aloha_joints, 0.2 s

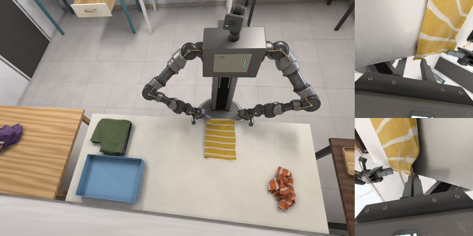R joints 49 51 -106 117 -16 -8 -52, 304 -121 826, -1 75 -67, 0 -67 -75, 3. L joints 51 42 -111 117 -14 -20 -48, 291 77 807, 0 -69 -72, 0 -72 69, 36. Torso joints 820. Base. Camera 979 -124 2270, -41 -15 -90, -10 99 -12
[0.888, 0.733, -1.935, 2.049, -0.248, -0.341, -0.834, 0.33, 0.863, 0.887, -1.842, 2.049, -0.283, -0.148, -0.906, 0.02, 0.820, 0.000, 0.000, 0.000]

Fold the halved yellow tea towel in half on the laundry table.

[0.887, 0.717, -1.930, 2.044, -0.252, -0.348, -0.825, 0.33, 0.864, 0.887, -1.842, 2.049, -0.284, -0.149, -0.905, 0.00, 0.820, 0.000, 0.000, 0.000]
